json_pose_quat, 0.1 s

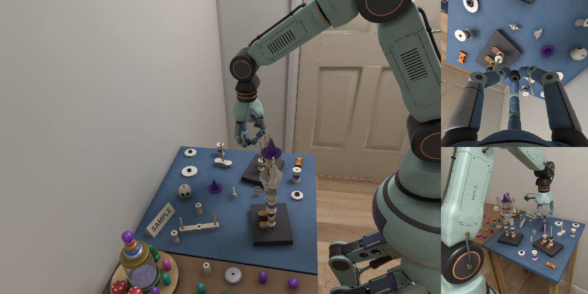R 450 -46 973, 0 1 -100, 100 -2 0, 16, tips 0 -15 146, 15 8 146, -14 8 146. Base. Camera 303 760 1549, 23 -78 -59, -97 -23 -8
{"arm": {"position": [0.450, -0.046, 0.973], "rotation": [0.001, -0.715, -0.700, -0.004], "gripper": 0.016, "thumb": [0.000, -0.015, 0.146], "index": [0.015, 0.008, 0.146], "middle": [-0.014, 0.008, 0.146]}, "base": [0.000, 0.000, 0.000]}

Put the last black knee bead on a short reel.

{"arm": {"position": [0.425, -0.070, 0.977], "rotation": [0.000, -0.704, -0.710, 0.002], "gripper": 0.001, "thumb": [0.000, -0.012, 0.144], "index": [0.010, 0.006, 0.144], "middle": [-0.008, 0.004, 0.143]}}
